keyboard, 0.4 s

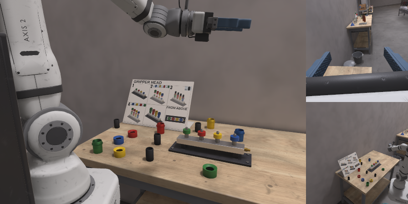R 229 -66 559, 96 9 -25, -26 4 -97, 110. Camera 432, 0 23 97, 100 2 0

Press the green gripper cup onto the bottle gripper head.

> a25 f43 w78 i6 q9 j6 x49
